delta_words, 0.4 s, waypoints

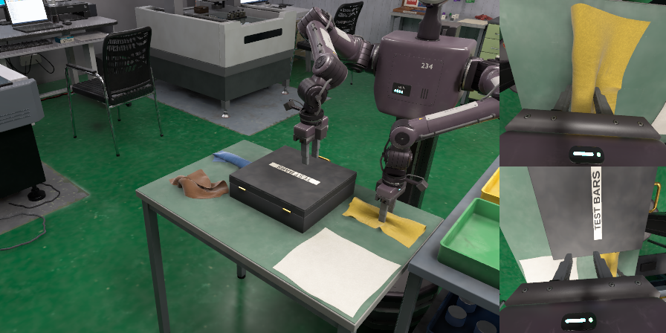R 190 588 1130, 6 100 6, 67 -9 74, 40. L 444 781 1105, 0 100 0, -68 0 -73, 39. Base. Camera 797, 1 48 88, 100 -1 0

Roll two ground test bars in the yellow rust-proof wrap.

R right 0 L down 1 tipright 1 close 8 B500500500
